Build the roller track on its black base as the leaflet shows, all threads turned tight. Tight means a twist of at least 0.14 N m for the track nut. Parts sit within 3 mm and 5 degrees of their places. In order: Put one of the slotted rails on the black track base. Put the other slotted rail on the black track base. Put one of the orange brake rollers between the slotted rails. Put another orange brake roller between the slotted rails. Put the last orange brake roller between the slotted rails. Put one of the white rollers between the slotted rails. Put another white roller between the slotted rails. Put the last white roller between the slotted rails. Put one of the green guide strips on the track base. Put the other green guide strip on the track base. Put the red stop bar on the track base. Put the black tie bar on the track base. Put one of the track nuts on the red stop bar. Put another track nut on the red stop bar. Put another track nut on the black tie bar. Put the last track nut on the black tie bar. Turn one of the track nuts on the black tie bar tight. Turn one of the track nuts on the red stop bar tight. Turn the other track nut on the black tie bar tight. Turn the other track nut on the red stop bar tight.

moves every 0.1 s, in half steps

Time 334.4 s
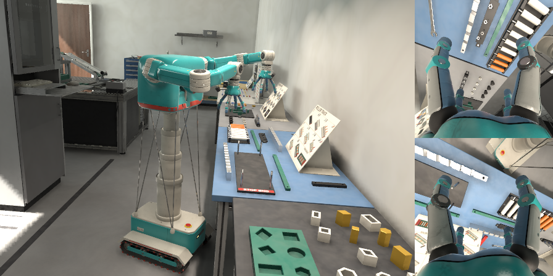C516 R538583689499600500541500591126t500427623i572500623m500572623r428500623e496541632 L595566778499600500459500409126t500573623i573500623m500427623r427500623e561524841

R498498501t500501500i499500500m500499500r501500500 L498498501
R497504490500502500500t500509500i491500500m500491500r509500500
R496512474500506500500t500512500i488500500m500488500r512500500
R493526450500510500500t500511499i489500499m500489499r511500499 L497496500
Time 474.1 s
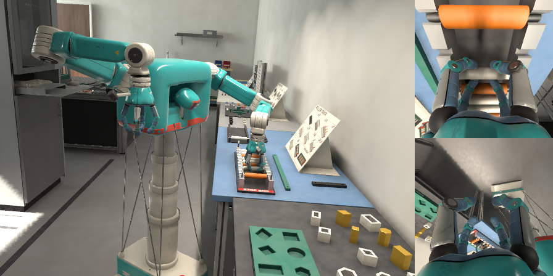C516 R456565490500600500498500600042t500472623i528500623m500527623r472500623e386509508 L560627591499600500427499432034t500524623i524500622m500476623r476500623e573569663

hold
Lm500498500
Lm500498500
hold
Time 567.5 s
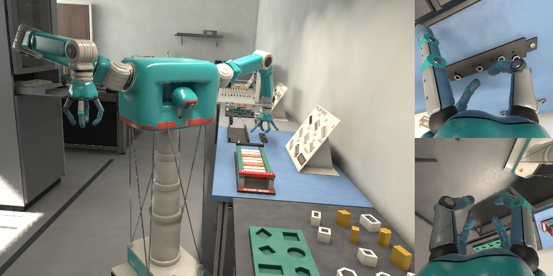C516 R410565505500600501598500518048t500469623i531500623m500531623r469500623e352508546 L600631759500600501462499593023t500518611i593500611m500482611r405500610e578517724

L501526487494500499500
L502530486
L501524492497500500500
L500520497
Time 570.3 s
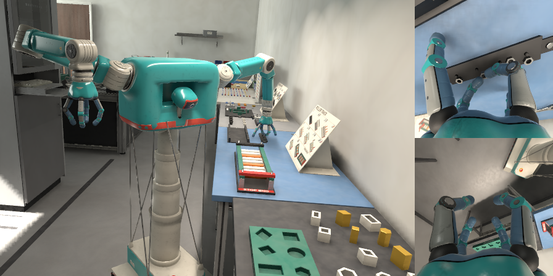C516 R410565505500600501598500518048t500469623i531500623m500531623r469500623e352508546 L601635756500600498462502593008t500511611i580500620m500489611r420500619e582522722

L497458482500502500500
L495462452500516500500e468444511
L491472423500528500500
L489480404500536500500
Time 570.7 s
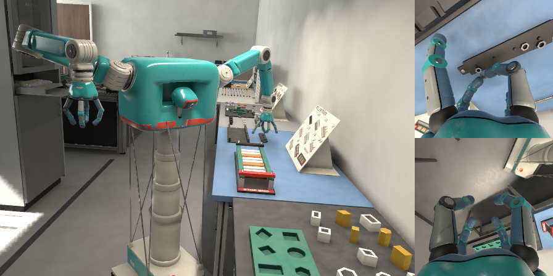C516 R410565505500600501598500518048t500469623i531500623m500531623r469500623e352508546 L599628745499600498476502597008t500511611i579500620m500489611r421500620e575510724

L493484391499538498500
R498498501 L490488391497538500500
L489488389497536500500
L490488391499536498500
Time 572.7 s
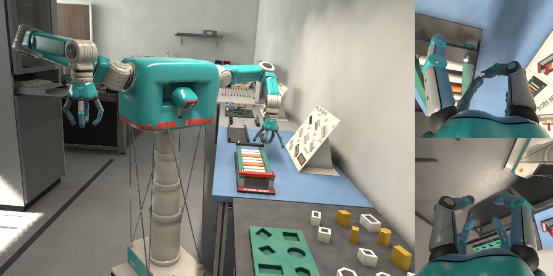C516 R410565505500600501598500518048t500469623i531500623m500531623r469500623e352508546 L587617655499600499559501581008t500511611i579500620m500489611r421500620e583534723

L490490438502512499500e517606473
L486488409503516500500e531614438
L485486395503520500500
L485484392502518499500
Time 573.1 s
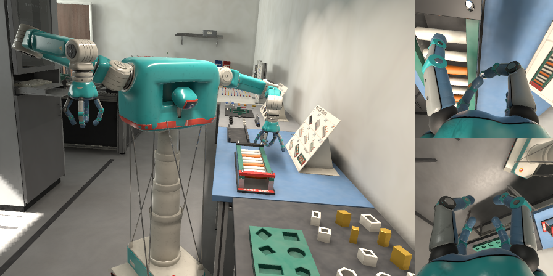C516 R410565505500600501598500518048t500469623i531500623m500531623r469500623e352507546 L584615636499600501568500573008t500511611i579500620m500489611r421500620e589556711

L484484393500516500500e531554390
L483484396500514500500e525538388
L485484395500510500500
L484486393498506501500
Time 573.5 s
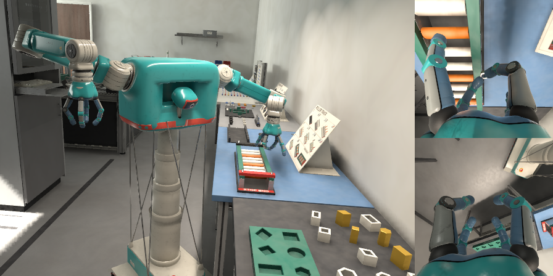C516 R410565505500600501598500518048t500469623i531500623m500531623r469500623e352507546 L580612613499600502574500567008t500511611i579500620m500489611r421500620e594566686

L485486395497506500500
L486486396499506498500
L486486396500506500500
L485486395500506500500
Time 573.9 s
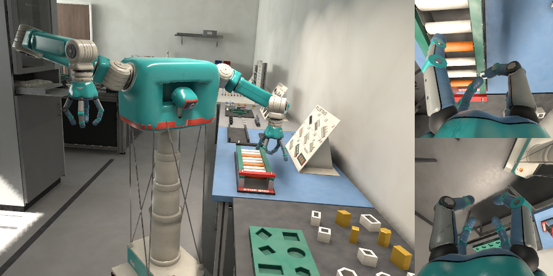C516 R410565505500600501598500518048t500469623i531500623m500531623r469500623e352507546 L577610590499600502577500563008t500511611i579500620m500489611r421500620e593569662

L485486395499506498500
L485486395497506500500
L487490401497506500500
L487496408500506500500
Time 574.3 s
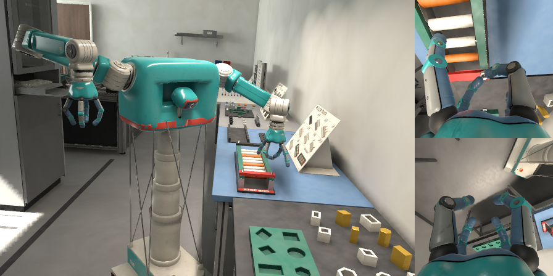C516 R410565505500600501598500518048t500469623i531500623m500531623r469500623e352507546 L574608568498600502580500560008t500511611i579500620m500489611r421500620e587567640

L489510431499504498500
L494524458t500496497m500504498
L499534481
L500532493
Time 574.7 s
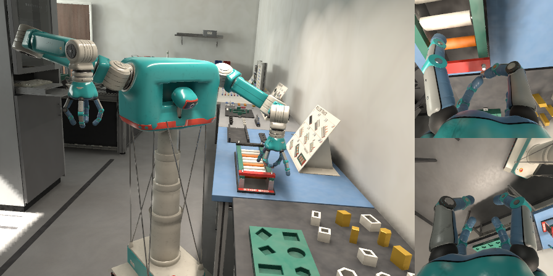C516 R410565505500600501598500518048t500469623i531500623m500531623r469500623e352507546 L573614559499600501581500559008t500510610i579500620m500489612r421500620e582566631

L499520498
hold
L500498503500502500500
hold
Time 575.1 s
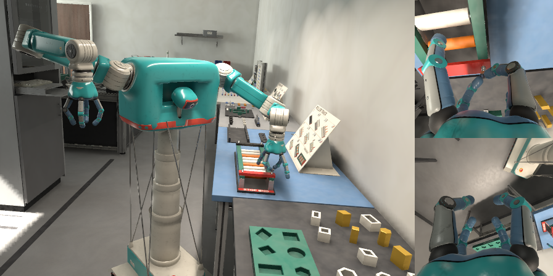C516 R410565505500600501598500518048t500469623i531500623m500531623r469500623e352507546 L573616559499600501582500558008t500510610i579500620m500489612r421500620e581567631

hold
hold
hold
hold
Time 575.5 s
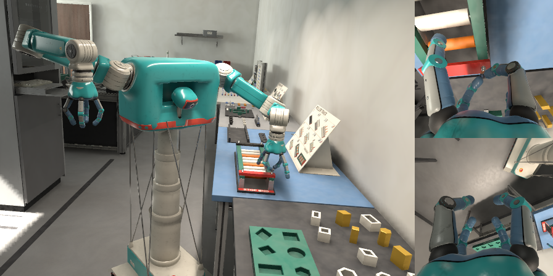C516 R410565505500600501598500518048t500469623i531500623m500531623r469500623e352507546 L573616559499600501582500558008t500510610i579500620m500489612r421500620e581567631

L497496502
Lt500497498m500506496
L500498503
hold
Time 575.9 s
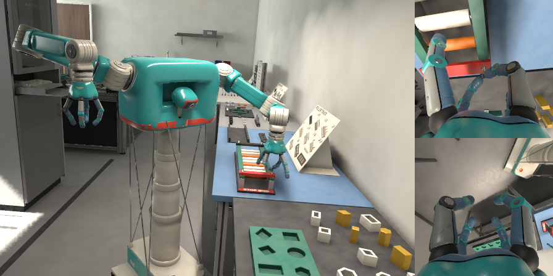C516 R410565505500600501598500518048t500469623i531500623m500531623r469500623e352507546 L573616559499600501582500558008t500510610i579500620m500489612r421500620e581567631

hold
L500498500
L501500502498500501500
L502504503
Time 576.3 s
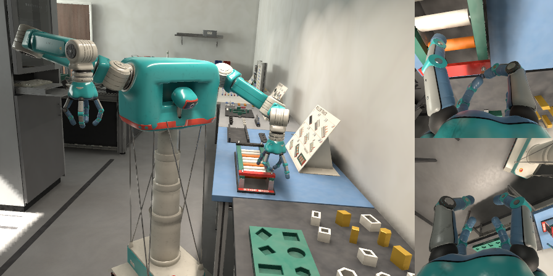C516 R410565505500600501598500518048t500469623i531500623m500531623r469500623e352507546 L573616559498600501581501558008t500510610i579500620m500489612r421500620e582568631

L502506503
L500508500
L500512500
L501508502
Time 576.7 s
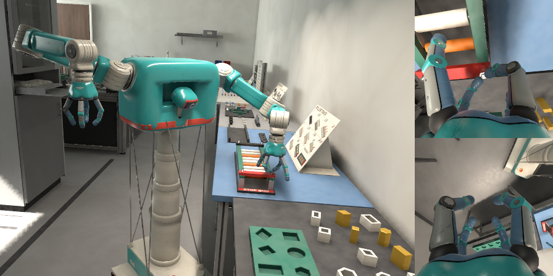C516 R410565505500600501598500518048t500469623i531500623m500531623r469500623e352507546 L573618559498600501582501558008t500510610i579500620m500489611r421500620e581569631

hold
L501500502
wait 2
Lt500499499m500503498
Lt500499500m500501500
Lt500502500m500498500
Lt500503500m500497500
Lt500505500m500495500
Lt500505500i505500497m500494500r495500497
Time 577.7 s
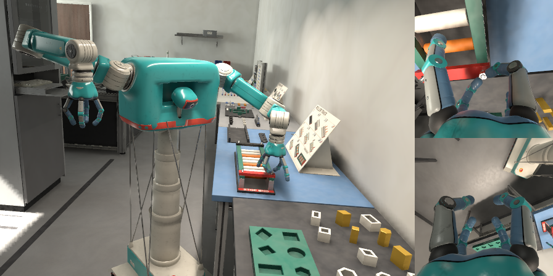C516 R410565505500600501598500518048t500469623i531500623m500531623r469500623e352507546 L573619560498600501581501558013t500513610i579500620m500486611r421500620e581569632

Lt500504500i510500494r490500494
Lt500503501i513500492r487500492
Li511500492r489500492
Li507500494r493500494
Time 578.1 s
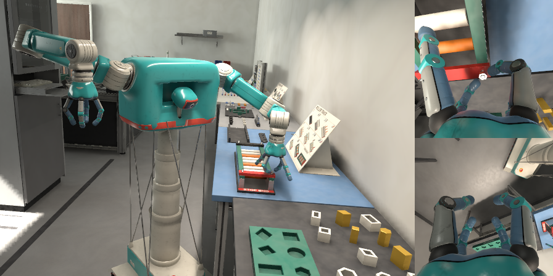C516 R410565505500600501598500518048t500469623i531500623m500531623r469500623e352507546 L573619560498600501581501558022t500518611i593500612m500482611r407500611e581569632

Li503500497r497500497
Li502500498r498500498
Li504500496r498500498
hold
Lr498500498
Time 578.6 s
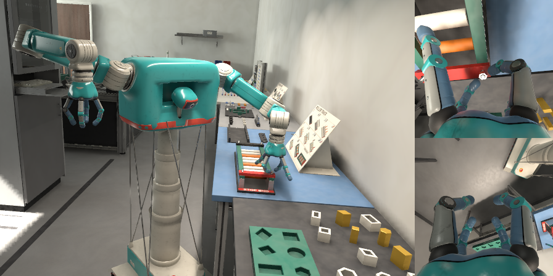C516 R410565505500600501598500518048t500469623i531500623m500531623r469500623e352507546 L573619560498600501581501558023t500518611i592500612m500482611r409500613e581569632

L498486501
L498466501
L502448516500498500500
L505438541
